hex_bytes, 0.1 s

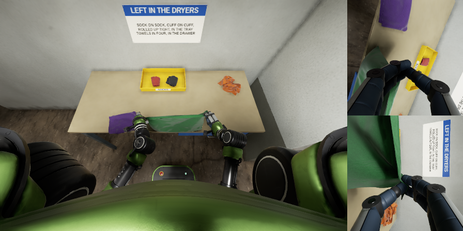R 195 660 340, -33 27 91, -9 -96 25, 0, tips 0 -3 145, 12 2 147, -12 3 147. L -192 670 320, -22 77 61, -26 -64 72, 0, tips 0 4 145, 12 1 146, -12 -4 148. Base. Head 0 63. Camera 1784, 0 89 45, 100 0 0

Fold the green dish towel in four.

800800800800800800FFF800800800800800800800800800800800800800800800FFF800800800800800800800800800800800800800800
